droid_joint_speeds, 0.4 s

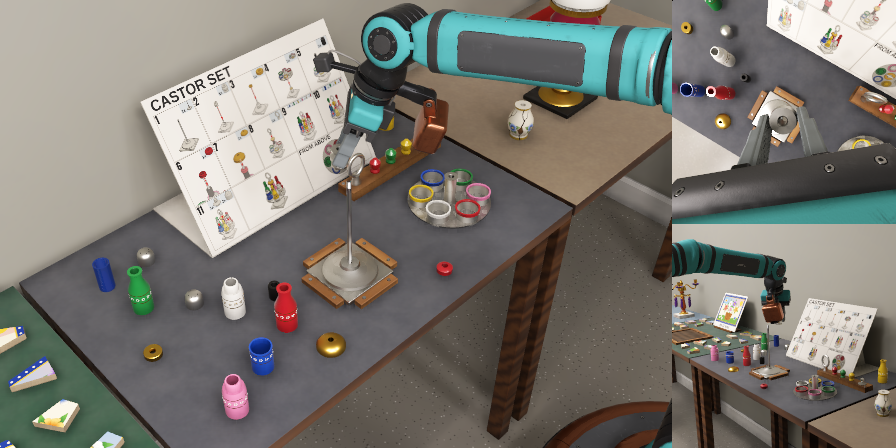R joints -32 -2 101 11 62 148, 596 378 235, 19 32 -93, 87 -50 0, 31. Camera -358 830 1009, 68 -31 -66, -43 -90 -2

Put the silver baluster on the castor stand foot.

[-0.08, -0.08, 0.08, -0.03, -0.01, 0.09, 0.81]
